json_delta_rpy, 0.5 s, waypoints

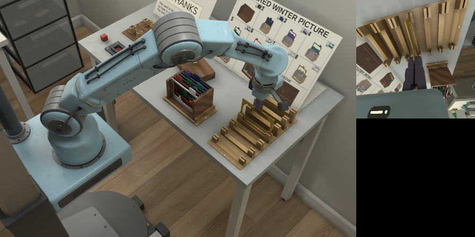R 552 -305 136, 0 0 -100, -100 0 0, 1. Camera -168 -731 1040, 42 48 -77, 74 -67 -1

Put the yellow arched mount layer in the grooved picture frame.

{"arm": {"position": {"x": -43.2, "y": 105.8, "z": 103.5}, "rotation": {"roll": -0.8, "pitch": 0.0, "yaw": 0.1}, "grip": 0.00}}
